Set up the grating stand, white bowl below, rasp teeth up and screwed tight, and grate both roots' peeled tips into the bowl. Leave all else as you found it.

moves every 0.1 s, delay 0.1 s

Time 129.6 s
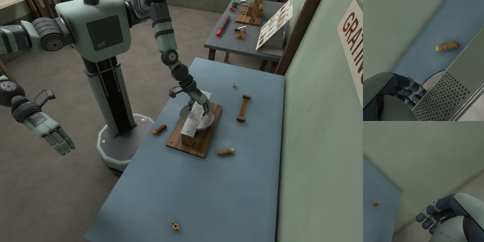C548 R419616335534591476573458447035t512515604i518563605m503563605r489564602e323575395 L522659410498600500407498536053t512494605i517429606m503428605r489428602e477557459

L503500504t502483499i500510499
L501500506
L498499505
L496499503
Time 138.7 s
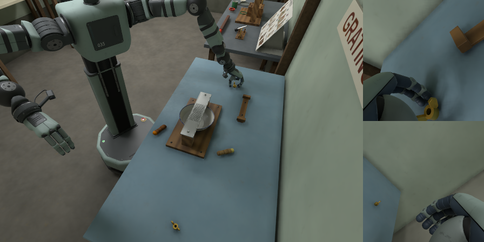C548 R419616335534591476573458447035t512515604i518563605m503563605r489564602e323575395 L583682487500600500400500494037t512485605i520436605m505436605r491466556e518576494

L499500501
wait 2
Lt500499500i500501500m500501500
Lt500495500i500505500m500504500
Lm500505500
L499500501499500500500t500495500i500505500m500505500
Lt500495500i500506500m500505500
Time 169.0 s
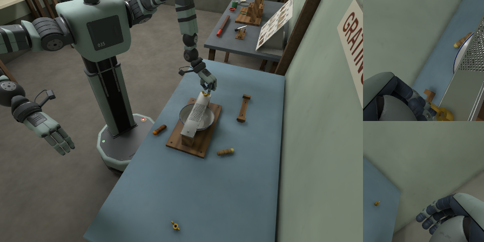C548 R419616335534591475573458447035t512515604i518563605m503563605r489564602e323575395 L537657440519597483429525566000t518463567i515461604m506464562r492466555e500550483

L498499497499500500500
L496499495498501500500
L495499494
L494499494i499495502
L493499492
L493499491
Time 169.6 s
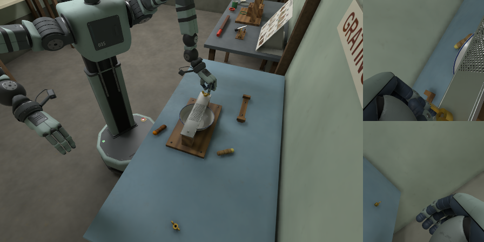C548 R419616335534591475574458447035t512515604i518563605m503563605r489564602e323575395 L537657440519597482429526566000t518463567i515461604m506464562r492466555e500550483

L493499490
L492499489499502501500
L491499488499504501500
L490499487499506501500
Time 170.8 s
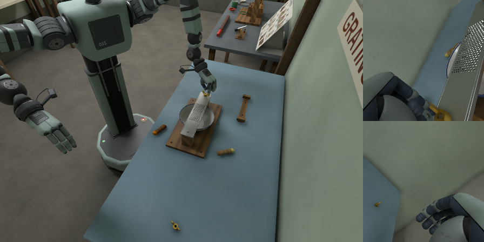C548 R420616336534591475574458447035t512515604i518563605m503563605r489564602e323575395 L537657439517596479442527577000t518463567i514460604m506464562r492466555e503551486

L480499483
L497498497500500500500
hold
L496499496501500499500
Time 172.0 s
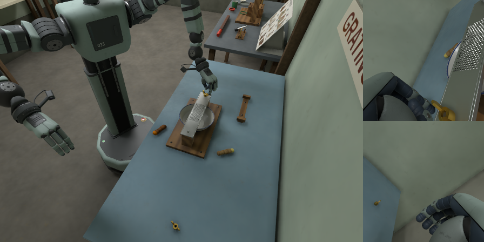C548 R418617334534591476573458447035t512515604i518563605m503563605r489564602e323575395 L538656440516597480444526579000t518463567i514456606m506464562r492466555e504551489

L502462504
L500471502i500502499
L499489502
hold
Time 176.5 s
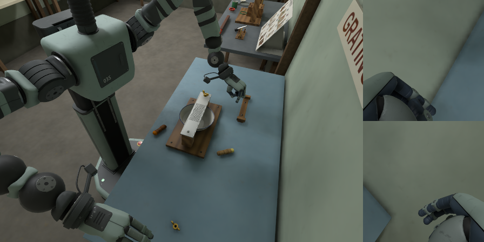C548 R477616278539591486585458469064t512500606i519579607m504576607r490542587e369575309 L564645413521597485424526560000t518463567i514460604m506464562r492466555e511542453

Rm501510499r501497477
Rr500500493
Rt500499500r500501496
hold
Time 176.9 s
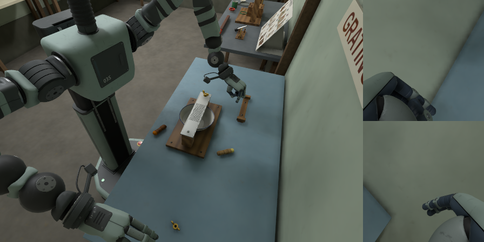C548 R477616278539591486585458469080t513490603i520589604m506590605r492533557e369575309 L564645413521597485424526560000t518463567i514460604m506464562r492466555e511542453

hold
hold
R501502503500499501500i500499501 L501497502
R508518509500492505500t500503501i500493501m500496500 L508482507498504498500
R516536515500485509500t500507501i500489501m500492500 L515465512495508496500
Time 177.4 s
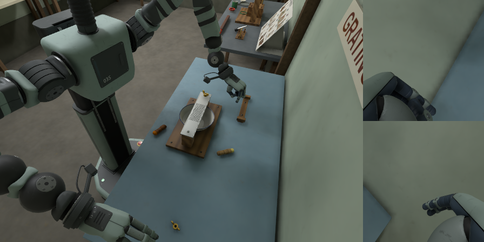C548 R477617278539591486586458469080t513489603i520589604m506590605r492534556e369575309 L564645414521597485424526560000t518463567i514460604m506464562r492466555e510542453

R521547520499481511500t500510501i500489500m500490500 L520457516494509495500
R523547521499480512500t500511501i500493499m500489500 L521457517494509495500
R522548520500480512500t500511500i500494499m500489500 L520457516494510495500
R521547519500480512500t500511500i500492500m500489500 L518460514494509495500
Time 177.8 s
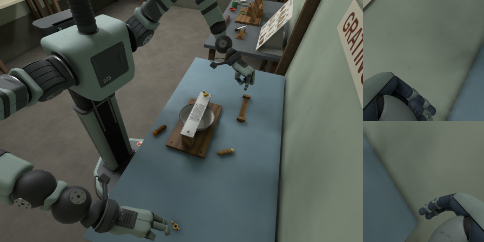C548 R485635285527596494596473492066t513499605i520576605m505580605r492534556e385570306 L572628418525594475434535566000t518463567i514460604m506464562r492466555e507538466

R521548519500480512500t500510500i500490500m500489500 L511473509496506496500
R522546519500481511500t500509500i500495500m500495500
R521547519500481511500t500503500i500495500m500495500
R519543518499482510500t500503500m500497500
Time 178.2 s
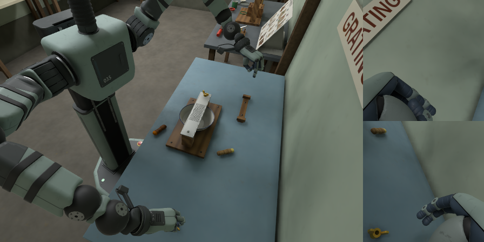C548 R495655293510599499597490521043t513511605i520567605m505567605r492534556e409573306 L577617422527591468442542570000t518463567i514460604m506464562r492466555e506537473

R512527512499488507500i500498500
R504509505t500510498i500494499m500494498r500500498
Rt500501500i500499500m500499500r500499500
Rr500500501
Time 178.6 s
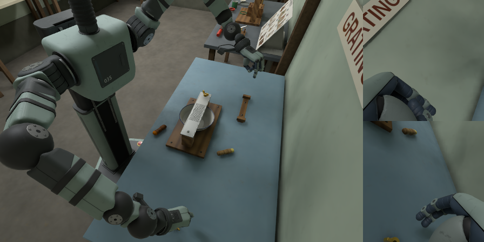C548 R500668298499600500593501538036t513515605i520564605m505564605r492534555e424580309 L577618422527591468442542570000t518463567i514460604m506464562r492466555e505537473

Rr500500501
hold
Rm500501500 L500500500
R499499500 L500500499
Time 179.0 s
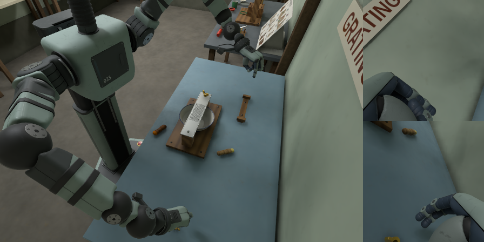C548 R500667297500600500593500537036t513515605i520563605m505564605r492534556e424580309 L577618422527591468442542570000t518463567i514460604m506464562r492466555e506537473

L499499499
hold
R499499500
hold
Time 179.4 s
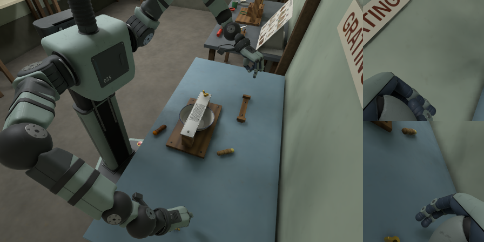C548 R500667297500600500593500537037t513514605i520563605m505564605r492534556e423580309 L577618421527591468442542570000t518463567i514460604m506464562r492466555e506537473

R499503500
R497514499
R496524498501500500500
R496525499
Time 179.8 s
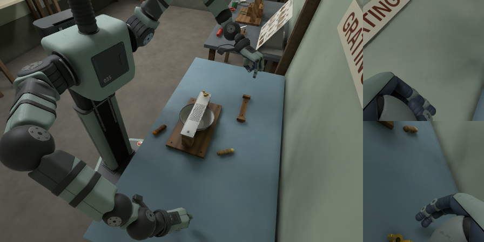C548 R500671297500600500593500537037t513514605i520563605m505564605r492534556e424581309 L577618421527591468442542570000t518463567i514460604m506464562r492466555e506537473

R498518500
R499508501
R499502501
hold
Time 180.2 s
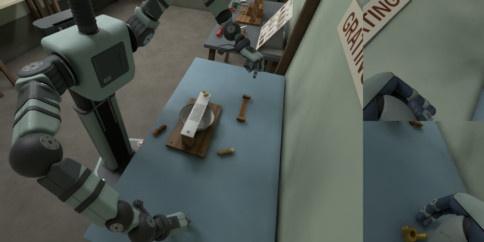C548 R499678296500600501593500537037t513514605i520563605m505564605r492534556e426587309 L577618421527591468442542570000t518463567i514460604m506464562r492466555e506537473

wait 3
R498500501
R498502501499500500500
R498503501
R498503501
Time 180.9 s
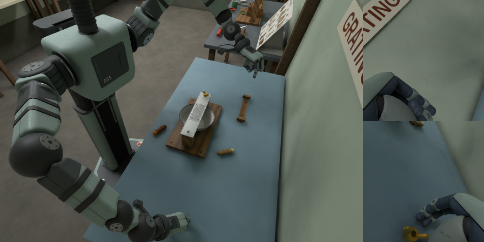C548 R499678296500600500593500537037t513514605i520563605m505564605r492534556e426588308 L577618421527591468442542570000t518463567i514460604m506464562r492466555e506537473

R499503501
R499503500
hold
Ri500501500
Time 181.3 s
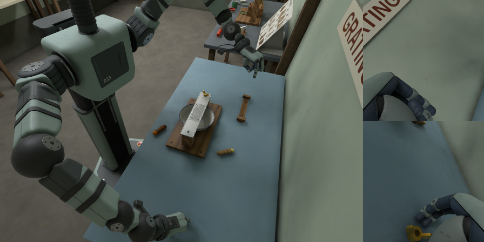C548 R499680297500600500593500537037t513514605i520563605m505564605r492534556e426589309 L577618421527591468442542570000t518463567i514460604m506464562r492466555e506537473

Rt500504500i500497500m500498500
Rt500506500i500495500m500495500
hold
Rt500506500i500495500m500495500
Rt500505500i500494500m500495500
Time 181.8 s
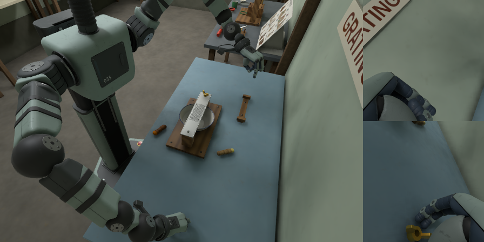C548 R499680296500600500593500537029t513519605i520561605m505560605r492534556e426589309 L577618421527591468442542570000t518463567i514460604m506464562r492466555e506537473

R499499500t500505500m500495500
Rt500505500i500494500m500495500
Rt500505500i500494500m500495500
Rt500506500i500494500m500495500
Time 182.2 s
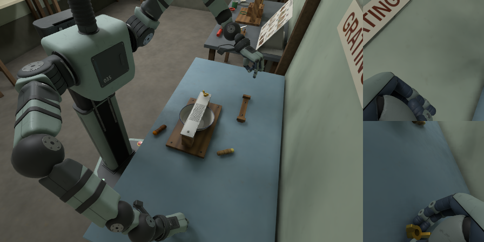C548 R499680296500600500593500537018t513524605i520555606m505555605r492534556e426589309 L577618421527591468442542570000t518463567i514460604m506464562r492466555e506537473

Rt500506500i500494500m500495500
Rt500501499i500499499m500495500
R499500501t500506498i499496499m500498499
Rt501513496i499494498m500496498r500500498
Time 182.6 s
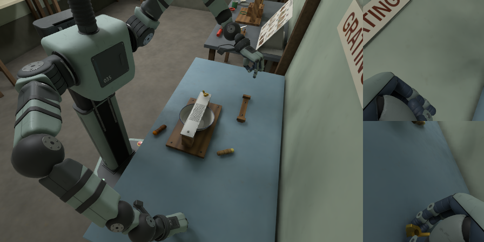C548 R499680296500600500593500537012t513526606i520551606m505551606r492534556e426588309 L577618421527591468442542570000t518463567i514460604m506464562r492466555e506537473

Rt502520493i499491497m499494496
R499497501r500500497
R499492501t501519493i498490496m499492496
R499483500r500500498
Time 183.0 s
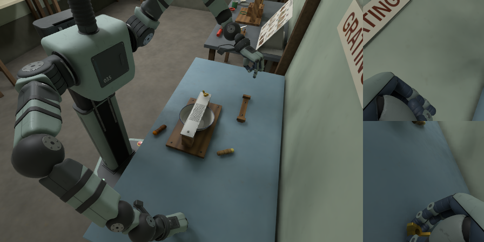C548 R499680297500600500593500537009t513529605i521550606m505551605r492534554e426588309 L577618421527591468442542570000t518463567i514460604m506464562r492466555e506537473

R499475500r500500498
R500470501r500500498
R500469501
R499477500m500491496r500500498
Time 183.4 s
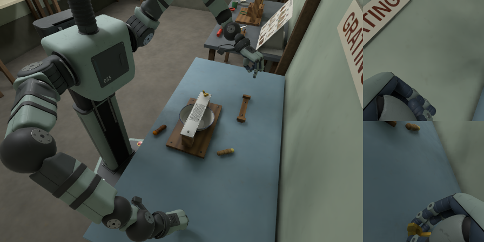C548 R499671297500600500593500537009t512529604i520550605m504551605r492534551e424582308 L577618421527591468442542570000t518463567i514460604m506464562r492466555e506537473

R499488500
hold
Rr500501498
hold
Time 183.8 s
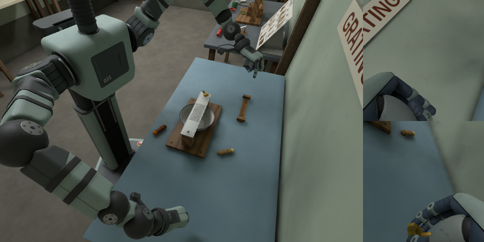C548 R499665296500600500593500537009t512529604i520550605m505551605r492534549e423577309 L577618421527591468442542570000t518463567i514460604m506464562r492466555e506537473

hold
hold
R499499502r500501499
hold
hold
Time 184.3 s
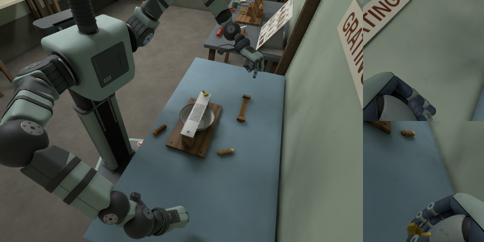C548 R499665297500600500593500537009t512529604i520550605m505551605r492535547e423577309 L577618421527591468442542570000t518463567i514460604m506464562r492466555e506537473

R499497504
R501484521500501499500
R504469539500502499500
R506461550500502499500
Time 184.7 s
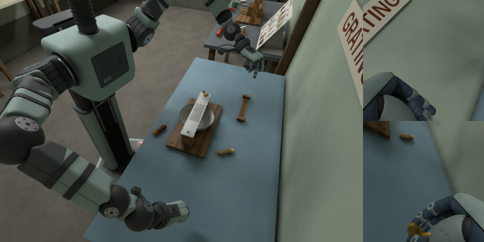C548 R500661302500600500593500536009t512529604i520550605m505551605r492536547e422575309 L577618421527591468442542570000t518463567i514460604m506464562r492466555e506537473

R506463552500502500500e497473509
R505471553500502500500e501478510
R506478554501502500500
R506487557501502500500
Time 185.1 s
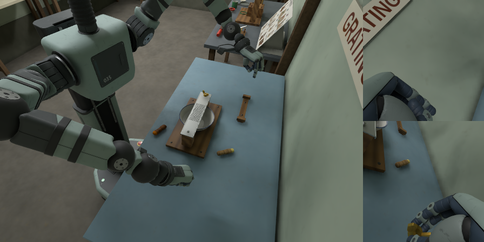C548 R502647324501600500594499533009t512529604i520550605m505551605r492536547e420562313 L577618422527591468442542570000t518463567i514460604m506464562r492466555e506537473

R507493560501503500500
R506497563500503500500
R506498563500503499500
R506500563500503499500e531496524
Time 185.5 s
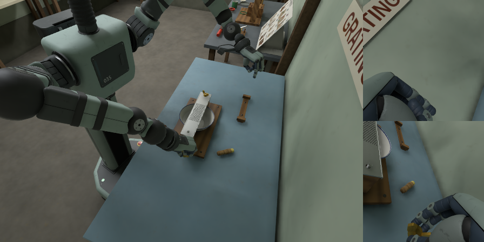C548 R506645350501600500596499529009t512529604i520550605m505551605r492536547e427556320 L577618421527591468442542570000t518463567i514460604m506464562r492466555e506537473

R506501562
R506501562501502499500
R506501557501503499500
R503501537
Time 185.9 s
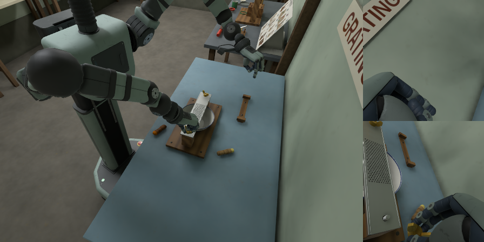C548 R510646376502600501597498526009t512529604i520550605m505551605r492536547e441554332 L577618421527591468442542570000t518463567i514460604m506464562r492466555e506537473

hold
hold
hold
R498499499
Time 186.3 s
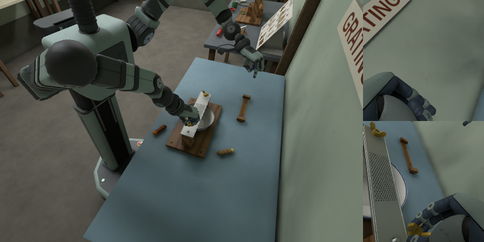C548 R510646382502600501597498524009t512529604i520550605m505551605r492536547e446553338 L577618421527591468442542570000t518463567i514460604m506464562r492466555e506537473

hold
R499503501499500500500
R498510500
R497515499499500501500t503518494i498490497
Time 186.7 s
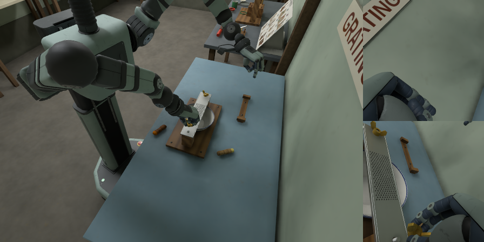C548 R510647382502600500597498524009t512529604i520550605m505551605r492536547e446553338 L577618422527591468442542570000t518463567i514460604m506464562r492466555e506537473

R497514499
R498510499
hold
hold
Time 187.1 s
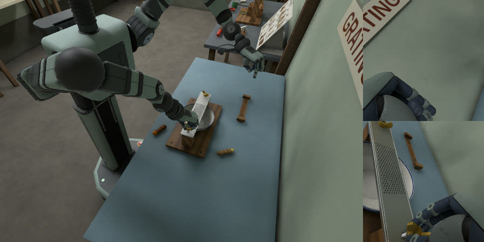C548 R510653382501600499597499524009t513529605i521550606m505550605r492536547e449557339 L577618421527591468442542570000t518463567i514460604m506464562r492466555e506537473

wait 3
R499499499
hold
R498499499
hold
hold
Rt501517494i497489496
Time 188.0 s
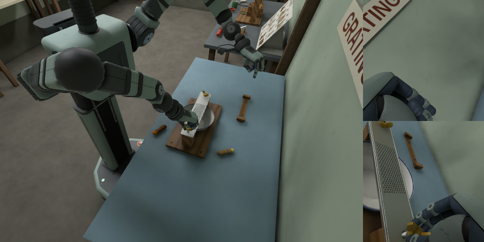C548 R510653381501600499597499524009t513529605i521550606m505550605r492536547e449557339 L577618422527591468442542570000t518463567i514460604m506464562r492466555e506537473

R499502499502500500500
R499504499503500500500
R499505499
R499504499501500500500
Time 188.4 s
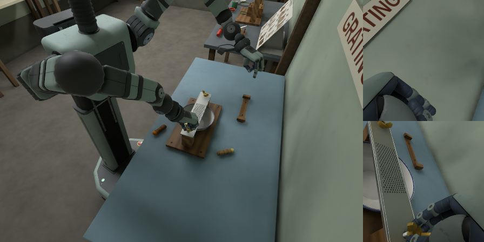C548 R510654381501600502597499524009t513529605i520550606m504550605r492536547e449558337 L577618422527591468442542570000t518463567i514460604m506464562r492466555e506537473

R498504500
R498504500
R498504501
R499503500
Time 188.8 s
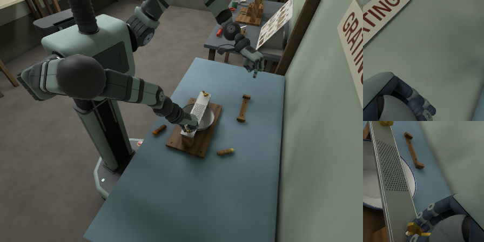C548 R510655381501600503597498524009t513529605i519550606m504550605r492536547e449560337 L577618422527591468442542570000t518463567i514460604m506464562r492466555e506537473

R499499500
hold
hold
hold
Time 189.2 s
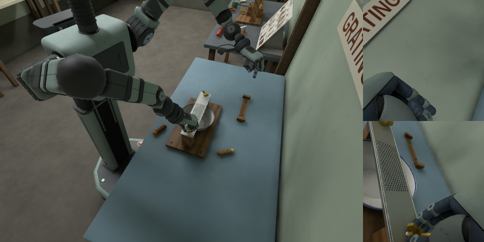C548 R510655381501600503597499524009t513528605i519550606m504550605r492536547e449560337 L577618422527591468442542570000t518463567i514460604m506464562r492466555e506537473

Rt500518493
hold
R498500500
R498501500500500501500
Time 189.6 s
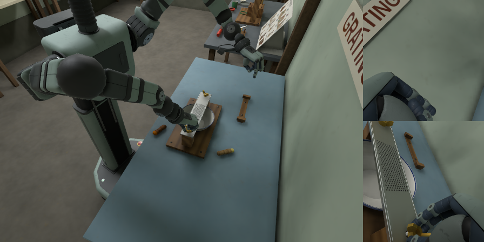C548 R510655381501600503597499524009t512528605i519550606m504550605r492536547e449560337 L577618422527591468442542570000t518463567i514460604m506464562r492466555e506537473

R498501501
R499501501500500501500
hold
R498502501
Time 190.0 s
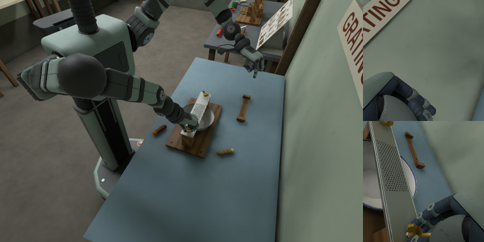C548 R510655381500600503597500524009t512528605i519549606m504550605r492536547e450560337 L577618421527591468442542570000t518463567i514460604m506464562r492466555e506537473

hold
R497501501
hold
R497502499
hold
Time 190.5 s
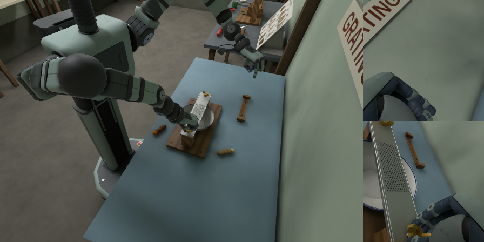C548 R510655382500600503597500524009t511528605i519549606m504550605r492536547e450560337 L577618422527591468442542570000t518463567i514460604m506464562r492466555e506537473

R498501499
R499501499
hold
R498502500t503518493
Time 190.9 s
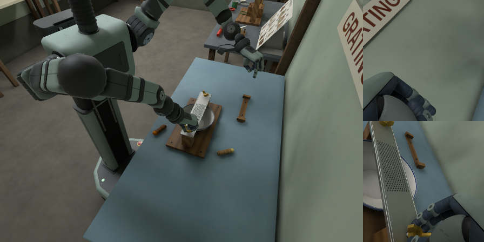C548 R510655382500600503597500524009t511528605i519549606m504550605r492536547e450560337 L577618422527591468442542570000t518463567i514460604m506464562r492466555e506537473

hold
hold
R499499500500500500500t502514495i499492497m500494497
Rt500505499i500497499m500498499
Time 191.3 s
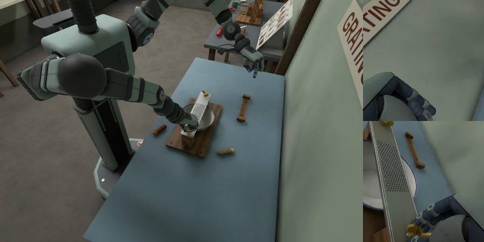C548 R510656382500600503597500524009t512528604i519549606m504550605r492536547e450560337 L577618422527591468442542570000t518463567i514460604m506464562r492466555e506537473

R499500500t500499500i500501500m500501500
hold
Ri499501500m500501500
Rt500499500i499501500m500501500
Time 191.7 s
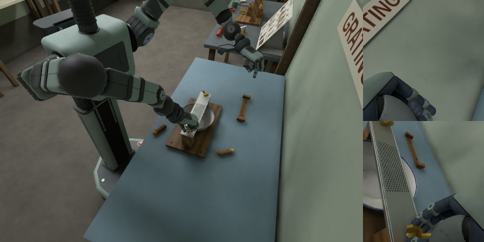C548 R510655382500600503597500524012t512526605i520551606m504551605r492536547e450560337 L577618422527591468442542570000t518463567i514460604m506464562r492466555e506537473

Rt500497500i499503500m500503500
Rt500494499i500508499m500508500r500499502
Rt501495499r500499504
Rt501497500i501505500m501504501r500500505
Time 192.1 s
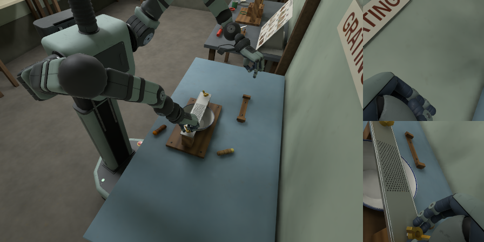C548 R510656382500600503597500524021t512522604i519555605m504556605r492535548e450560337 L577618422527591468442542570000t518463567i514460604m506464562r492466555e506537473

R498498500m501501500r500499505
R498491500t500499500r500499504
R498485499500499500500r500499504
R498485499501491499500
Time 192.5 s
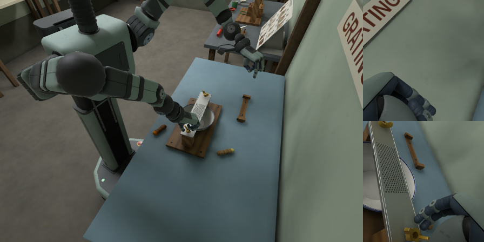C548 R510653382500600503597499524026t512520604i520559606m505559605r492534554e449559337 L577618421527591468442542570000t518463567i514460604m506464562r492466555e506537473

R499489499503483497500
R499492498504478495500
R499494498505476495500
R499495499505475495500
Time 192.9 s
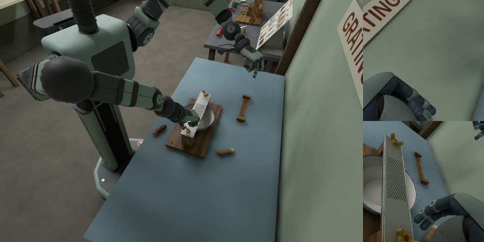C548 R510649381503600507588494548026t512520604i520559606m505559605r492534556e445558332 L577618421527591468442542570000t518463567i514460604m506464562r492466555e506537473

R499496499504475495500
R499495500504475494500
R499495499505475495500
R499495499505475495500
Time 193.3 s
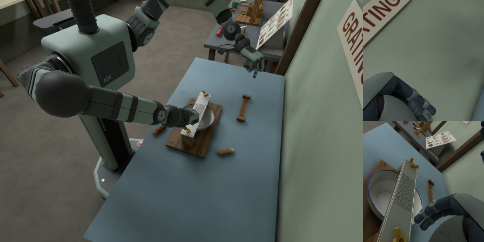C548 R510647381506599515564485575026t512520604i520559606m505559605r492534556e442562327 L577618422527591468442542570000t518463567i514460604m506464562r492466555e506537473

R500495498504475495500
R500496499504475495500
R499496500504477495500
R498497500503485497500
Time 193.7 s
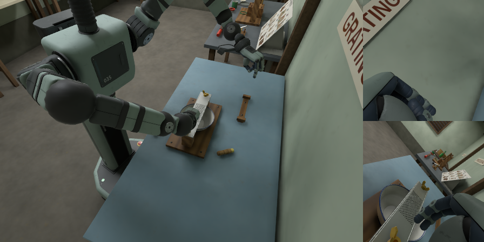C548 R511645381506597523531476592026t512520604i520559606m505559605r492534556e445567327 L577618421527591468442542570000t518463567i514460604m506464562r492466555e506537473

hold
hold
hold
hold
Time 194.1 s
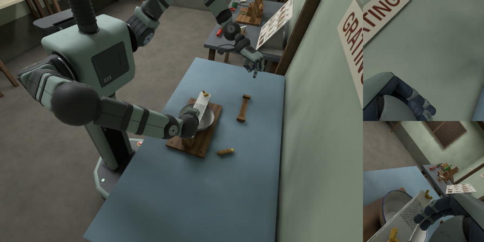C548 R510645381506597525522474594026t512520604i520559606m505559605r492534556e446569327 L577618422527591468442542570000t518463567i514460604m506464562r492466555e506537473

R499501500498512502500t500498500i500502499m500502500
R499502501495523504500t500495500i500505499m500505500e491491495
R498502501494527505500i500505500
R497503501494527505500
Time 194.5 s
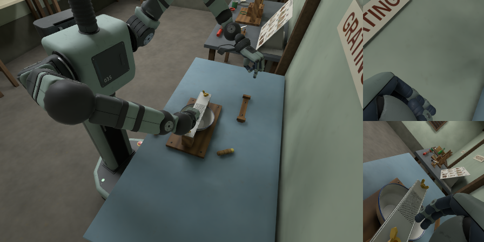C548 R511646381507598519543480588032t512517604i520561605m505562605r492534556e444567326 L577618421527591468442542570000t518463567i514460604m506464562r492466555e506537473

R498503501494527505500
R499503501494528505500
R499503501494528505500
R499503501494527505500
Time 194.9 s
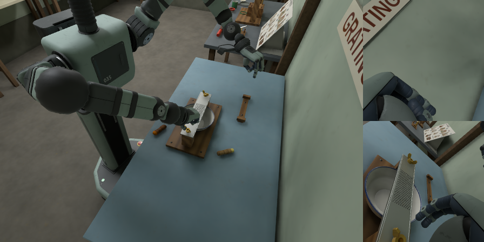C548 R510648381505599509575490565036t512515604i520564605m505564605r492534556e443561328 L577618422527591468442542570000t518463567i514460604m506464562r492466555e506537473

R499504501494526505500
R499506501495524504500
R499508501497516502500
R498511500
